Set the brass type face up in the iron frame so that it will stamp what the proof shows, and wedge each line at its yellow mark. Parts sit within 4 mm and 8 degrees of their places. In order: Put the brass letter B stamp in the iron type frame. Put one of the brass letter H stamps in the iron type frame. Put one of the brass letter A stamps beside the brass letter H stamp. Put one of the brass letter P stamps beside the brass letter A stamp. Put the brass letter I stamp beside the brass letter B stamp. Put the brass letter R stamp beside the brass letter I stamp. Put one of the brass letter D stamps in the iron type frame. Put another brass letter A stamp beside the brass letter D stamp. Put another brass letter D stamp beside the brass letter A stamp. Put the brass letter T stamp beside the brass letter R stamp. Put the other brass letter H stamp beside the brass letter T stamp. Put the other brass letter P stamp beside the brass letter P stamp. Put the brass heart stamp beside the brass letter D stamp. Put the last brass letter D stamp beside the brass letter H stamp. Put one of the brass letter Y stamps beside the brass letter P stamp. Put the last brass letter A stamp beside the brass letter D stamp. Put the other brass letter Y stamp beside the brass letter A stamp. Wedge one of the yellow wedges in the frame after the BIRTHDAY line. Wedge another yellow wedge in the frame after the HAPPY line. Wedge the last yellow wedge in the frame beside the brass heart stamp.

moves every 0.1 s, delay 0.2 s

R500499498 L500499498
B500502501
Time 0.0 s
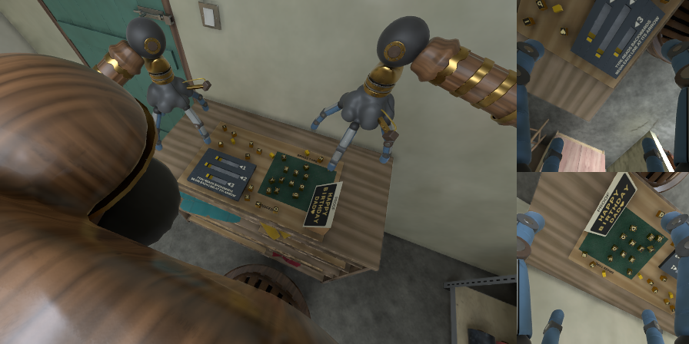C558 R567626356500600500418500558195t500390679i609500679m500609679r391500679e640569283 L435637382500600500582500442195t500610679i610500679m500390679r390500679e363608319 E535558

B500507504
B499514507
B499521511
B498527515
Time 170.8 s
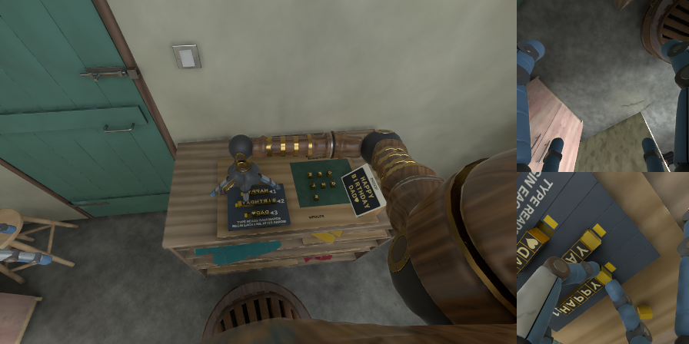C555 R487700365500600500489500599019t500481679i636500666m500520679r361500664e590619355 L344638275500600500596500528195t500610679i610500679m500390679r390500679e349609179 E484555

R501496499t500497500i501500500m500503500
R501490500i498500502
R501487501500497500500i503500498r497500497e500490506
R501487504500492500500i506500495m500501500r495500496
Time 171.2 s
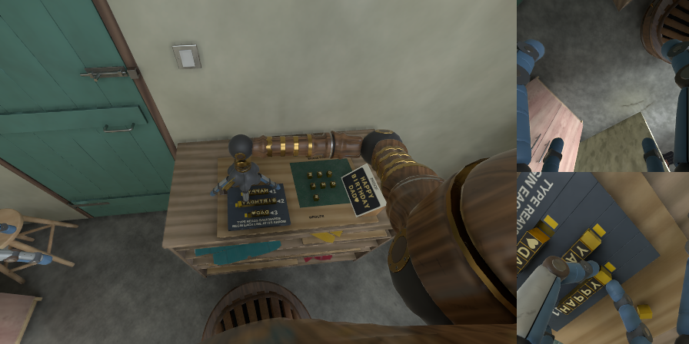C555 R486700366500600500489500599023t500479679i637500665m500521679r362500665e590619355 L344638275500600500596500528195t500610679i610500679m500390679r390500679e349609179 E484555

R501488510500488500500
R500491516500485500500i506500495
R500493522500484500500i505500496r495500496
R500496524500484500500r496500496
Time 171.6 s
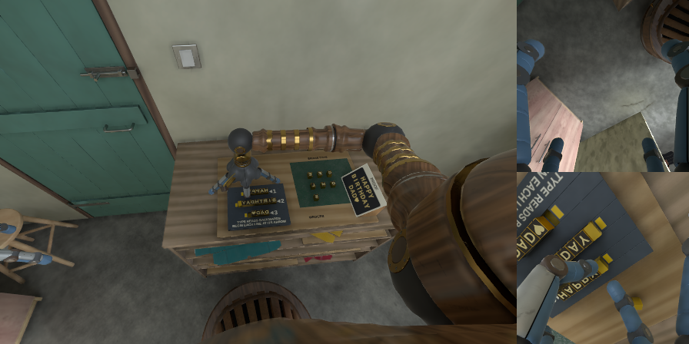C555 R486694368500600500478500598026t500477679i641500662m500523679r360500663e590614358 L344638275500600500596500528195t500610679i610500679m500390679r390500679e349609179 E484555

R500497525500484500500e494485508
R500498524500483501500i502500498r496500497e493486508
R500500524500483501500r495500496e493488507
R500501524501484500500i503500497r496500496
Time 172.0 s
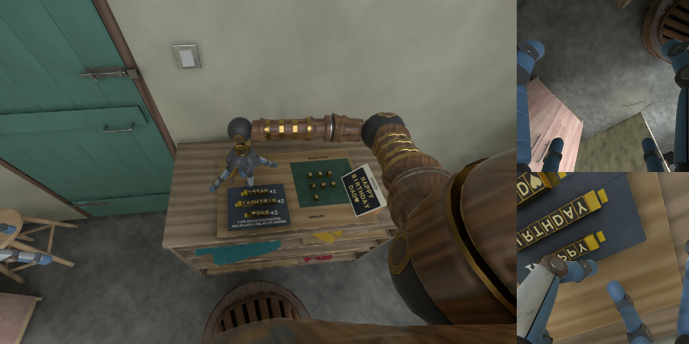C555 R486693378501600500454501589026t500477679i644500660m500523679r358500661e587607361 L344638275500600500596500528195t500610679i610500679m500390679r390500679e349609179 E484555

R500502524501484500500r499500499
R500505522500484500500r499500499
R500508518500485501500
R501510512501487501500
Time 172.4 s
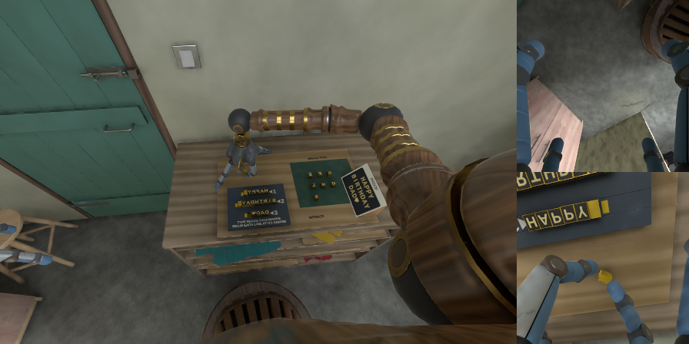C555 R485693389501600500433500574026t500477679i643500660m500523679r356500659e584603364 L344638274500600500596500528195t500610679i610500679m500390679r390500679e349609179 E484555

R502509506501491500500r498500498
R501504502501496500500
hold
hold
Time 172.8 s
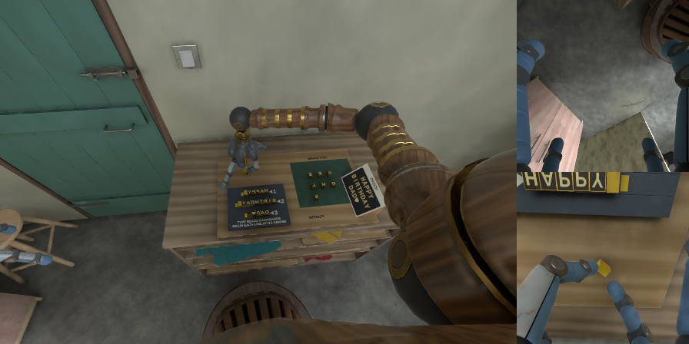C555 R485697395500600500420500560026t500477679i643500660m500523679r355500659e582603364 L344638274500600500596500528195t500610679i610500679m500390679r390500679e349609179 E484555

R501499499500500500500
Rr497500497
hold
R502503499500498500500
R502509499500495500500e496501501
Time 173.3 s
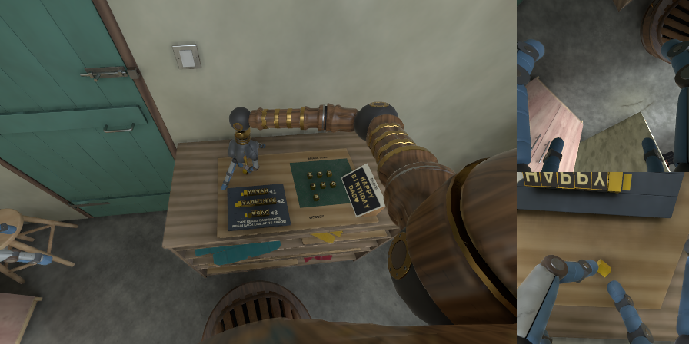C555 R485698396500600500419500559026t500477679i643500660m500523679r356500660e582603364 L344638274500600500596500528195t500610679i610500679m500390679r390500679e349609179 E484555

R501512499500495500500t500506500i503500498m500495500r498500498
R501511499
R501507499t500506500m500495500
Rt500502499m500498499
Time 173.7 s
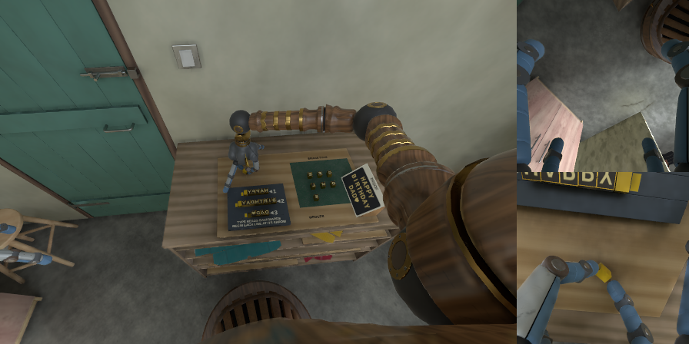C555 R485702395500600500416500554022t500480679i644500659m500521679r357500660e581603364 L344638274500600500596500528195t500610679i610500679m500390679r390500679e349609179 E484555

Rt500504497i497500502m500493496r499500499
Rt500504497i493500506r502500501
Rt500505498i493500506m500493497r503500503
R501497499i493500505r503500502
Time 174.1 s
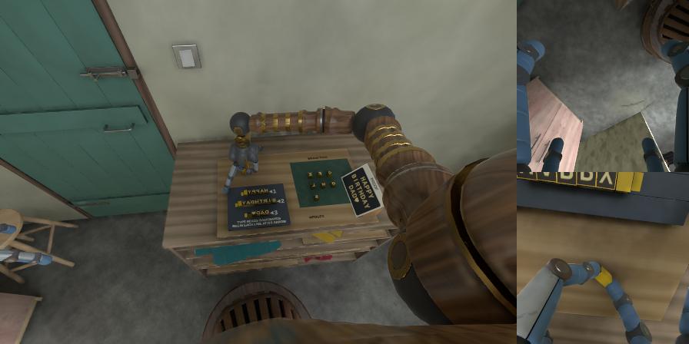C555 R485703395500600500416500554018t500482679i644500659m500520679r358500661e581604364 L344638274500600500596500528195t500610679i610500679m500390679r390500679e349609179 E484555

R501493499i492500506r501500501
R502486496500503500500i492500506
R503477490500508500500r504500503
R503474480500512501500i495500503r501500501e510492500
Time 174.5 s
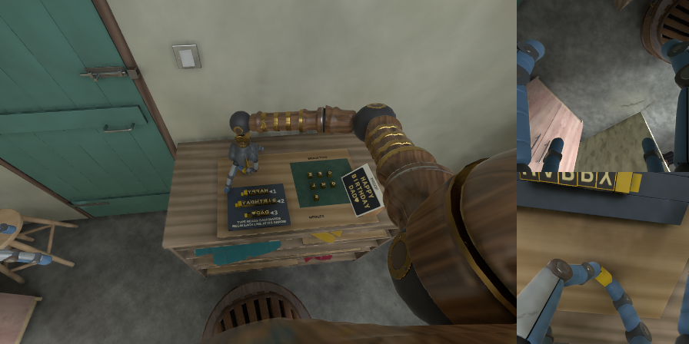C555 R485701395500600500416500554018t500482679i635500666m500520679r362500665e581604364 L344638274500600500596500528195t500610679i610500679m500390679r390500679e349609179 E484555

R503477469500516500500
R504484460500518500500r500500499
R505490455500518500500e511509493
R506495453499518500500e510510493
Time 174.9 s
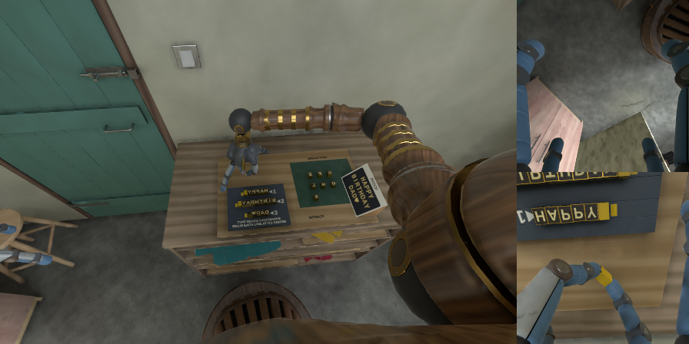C555 R486691385500600501429500571018t500482679i629500670m500520679r363500666e586601364 L344638274500600500596500528195t500610679i610500679m500390679r390500679e349609179 E484555

R505498453499518500500r505500503
R505500454499518500500
R505502453499518500500
R506503455499518500500e503519489
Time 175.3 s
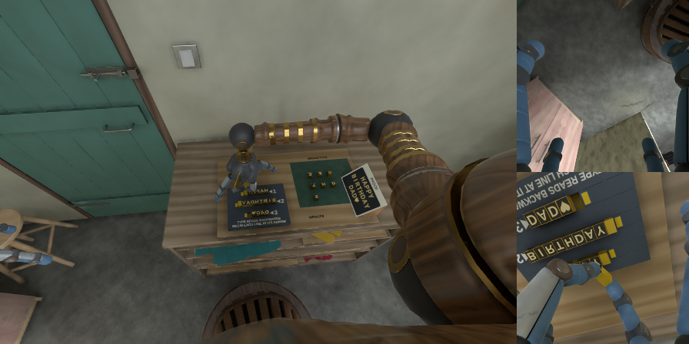C555 R488689365500600501452499588018t500482679i629500670m500520679r367500667e591606360 L344638275500600500596500528195t500610679i610500679m500390679r390500679e349609179 E484555

R505504458499518500500
R504506466499516500500
R503509476500514500500
R502512486500510499500
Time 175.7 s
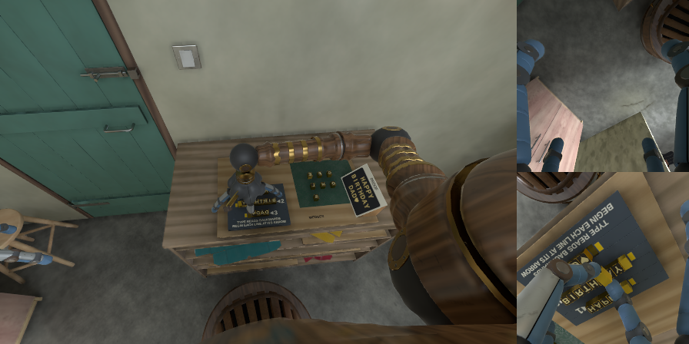C555 R490691346500600500478500598018t500482679i629500670m500520680r370500669e594616355 L344638275500600500596500528195t500610679i610500679m500390679r390500679e349609179 E484555

R501516494
R501513499
R502506500
hold
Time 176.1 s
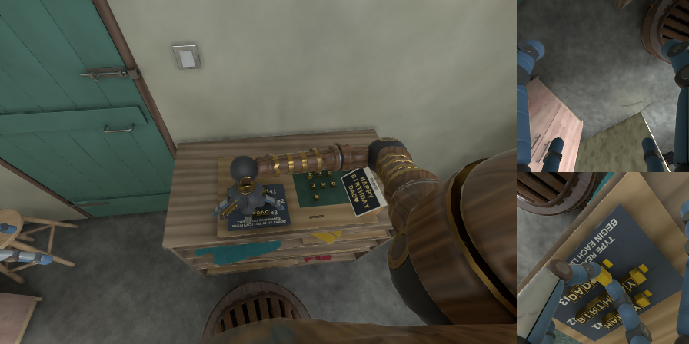C555 R490697341501600500490500599018t500482679i629500670m500520680r370500669e594623351 L344638275500600500596500528195t500610679i610500679m500390679r390500679e349609179 E484555

R501499499
hold
hold
R503501499
R504503499e503498501
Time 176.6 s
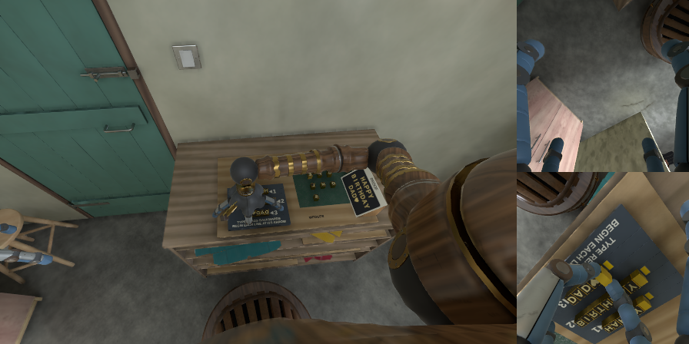C555 R490697341501600500489500599018t500482679i629500670m500520680r370500669e594623350 L344638275500600500596500528195t500610679i610500679m500390679r390500679e349609179 E484555

R504505499
R503505500
hold
hold
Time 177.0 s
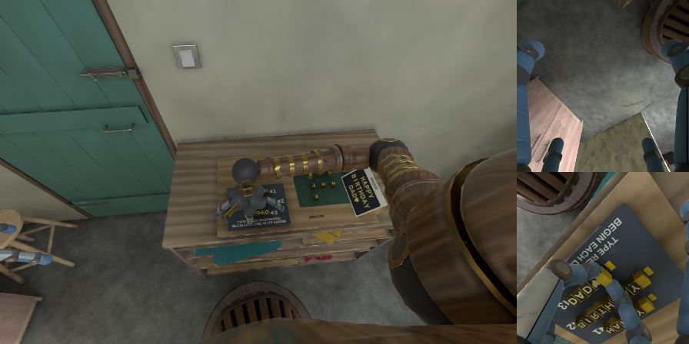C555 R491699341501600500489500599018t500482679i629500670m500520680r370500669e594623350 L344638275500600500596500528195t500610679i610500679m500390679r390500679e348609179 E484555

hold
R501500499t500502499m500496498
R501501499t500500499m500499500
R501500499t500499500m500501500
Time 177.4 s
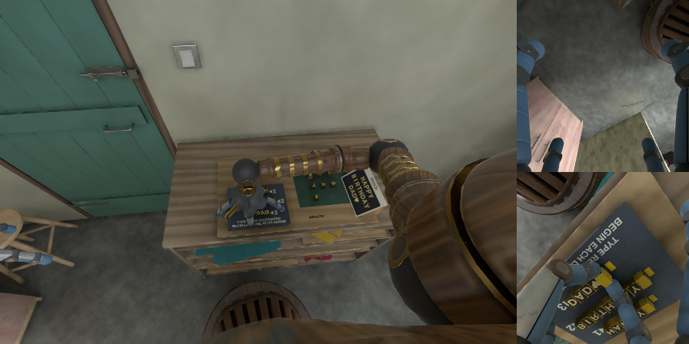C555 R491699341501600500489500599018t500482679i629500670m500520679r370500669e595623350 L344638275500600500596500528195t500610679i610500679m500390679r390500679e348609179 E484555

R501498499t500498500m500502500
R501491499t500498500m500503500
R501485500t500503499i517500488m500496498r484500488
R501488501t500506497i513500491m500491496r489500492
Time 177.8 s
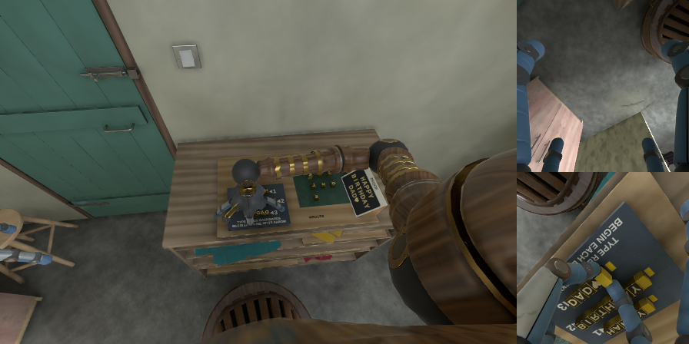C555 R491699341501600500489500599021t500480680i629500670m500521680r370500669e595623350 L344638275500600500596500528195t500610679i610500679m500390679r390500679e348609179 E484555

R501494501t500506498i505500497r496500497
R501497500t500503500i506500495m500497500r494500495
Rt500502501m500499502
Rt500502501
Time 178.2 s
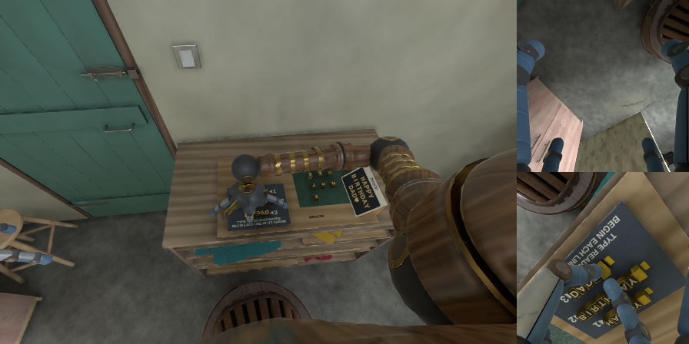C555 R491695341501600500489500599009t500486677i640500663m500514676r361500663e595622351 L344638275500600500596500528195t500610679i610500679m500390679r390500679e348609179 E484555

Rt500504501m500497501
Rt500504500m500495500
Rt500505500m500495500
Rt500505500m500494500
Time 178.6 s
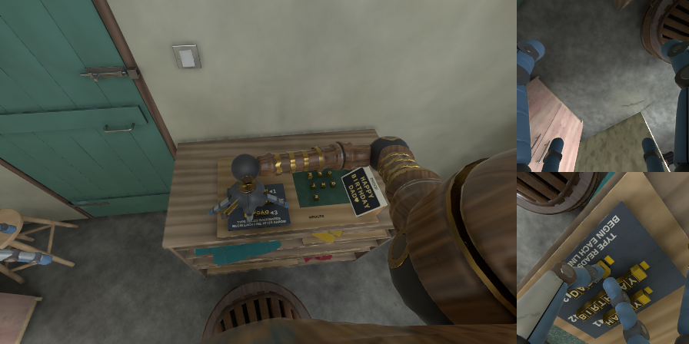C555 R491694341501600500489500599006t500488679i646500658m500514679r354500658e595622351 L344638275500600500596500528195t500610679i610500679m500390679r390500679e348609179 E484555

R501500500m500494500
R501503500t500503498i499500501m500495497r501500501
R501505499t500505497i496500503m500492495r507500506
R501506499t500504498i496500504m500494497
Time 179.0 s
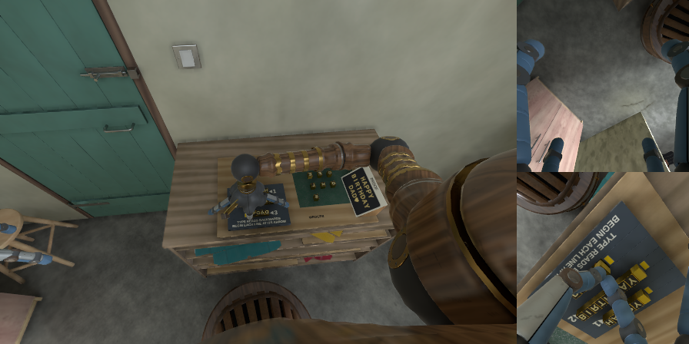C555 R491695341501600500489500599000t500492680i646500658m500509680r354500658e595622351 L344638275500600500596500528195t500610679i610500679m500390679r390500679e348609179 E484555

R502506499t500505498i495500504m500493497r508500506
R502507500i493500506r507500505
R501509500r507500505
R501509499i494500504r507500505
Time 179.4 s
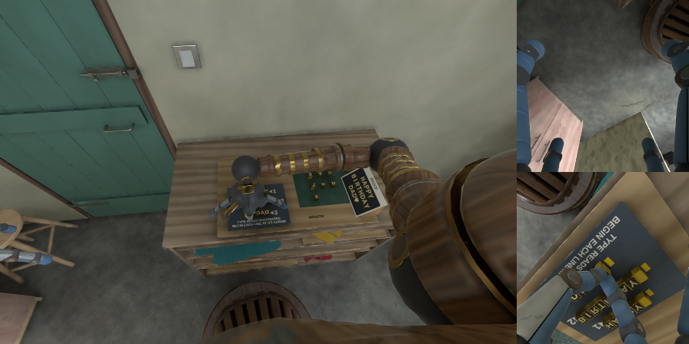C555 R491696341500600500489500599000t500493679i641500662m500508679r362500664e595622351 L344638275500600500596500528195t500610679i610500679m500390679r390500679e348609180 E484555

R502510499i499500501
R502512499
R502512499i498500501r502500501
Ri499500500e499501500
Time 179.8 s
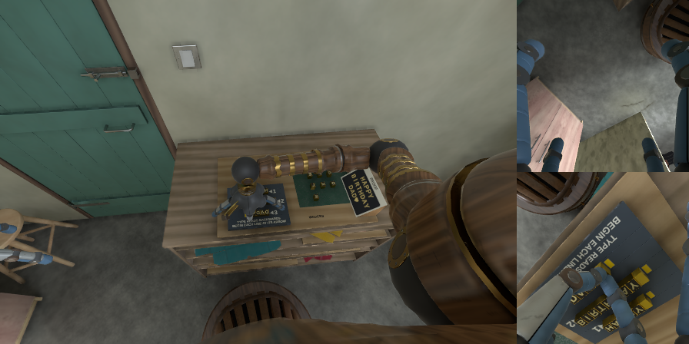C555 R491698342500600500489500599000t500493679i636500666m500508679r369500669e595623351 L344638275500600500596500528195t500610679i610500679m500390679r390500679e348609180 E484555

hold
hold
R501507500i505500496
R501503500t500500499m501498498r496500497
